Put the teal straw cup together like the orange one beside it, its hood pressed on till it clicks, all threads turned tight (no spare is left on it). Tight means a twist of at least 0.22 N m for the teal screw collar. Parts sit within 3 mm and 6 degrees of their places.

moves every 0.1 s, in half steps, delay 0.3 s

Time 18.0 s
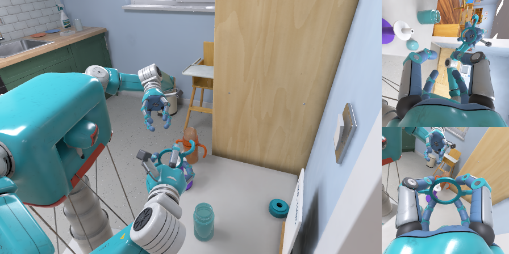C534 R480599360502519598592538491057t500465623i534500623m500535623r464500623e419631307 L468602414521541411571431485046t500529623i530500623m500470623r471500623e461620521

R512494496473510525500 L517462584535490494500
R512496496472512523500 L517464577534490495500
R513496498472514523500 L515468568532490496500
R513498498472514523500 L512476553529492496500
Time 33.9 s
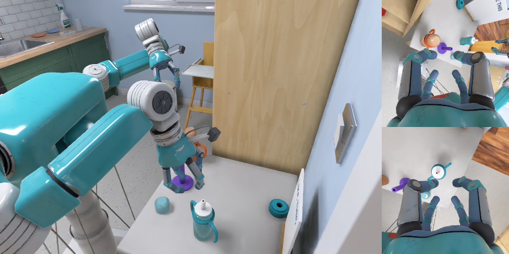C534 R489600345528596498429520432040t500473623i527500623m500527624r473500623e424576304 L476589450537577448569440461046t500529623i530500623m500470623r471500623e454587538

R463488463e458484474
R479494481e477494485
hold
hold
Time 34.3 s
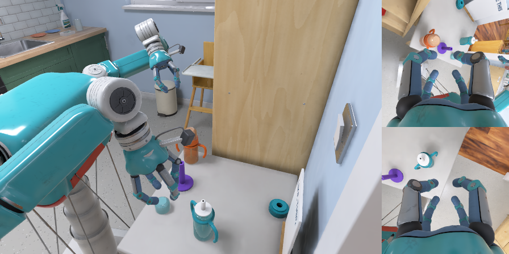C534 R477594333529596495430518431040t500473623i527500623m500527624r473500623e412572294 L475589450537577448569440461046t500529623i530500623m500470623r471500623e454587538

hold
B500500501
B502500507
B504500520
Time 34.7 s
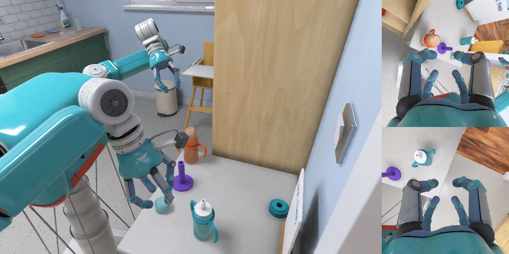C534 R476594332529596495430517431040t500473623i527500623m500527624r473500623e409571292 L476589450537577448569440461046t500529623i530500623m500470623r471500623e454587538

R501498502 B507500536
B510502548
B512503557
R504500502 L501500502 B513505564
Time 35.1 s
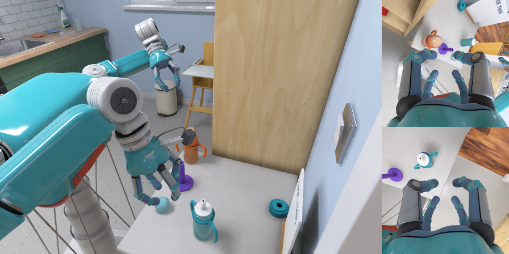C534 R480594335529596496433517428040t500473623i527500623m500527624r473500623e413571293 L476589453539577450571440463046t500529623i530500623m500470623r471500623e453587539

L500498503 B515507565
B516510560
L501498502500498500500 B515512552
R499498498 B514514545
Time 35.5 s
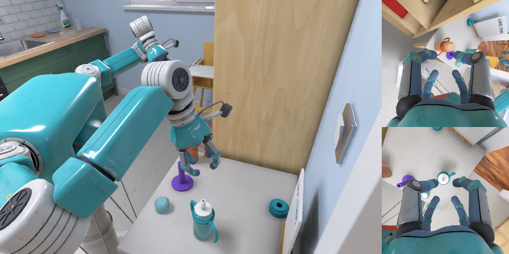C534 R501594357529596502448517416040t500473623i527500623m500527624r473500623e441571301 L472589472549577459577440478046t500529623i530500623m500470623r471500623e434587551

B514516540
B512518528
L503500500 B510520516
R496496495 B507521506
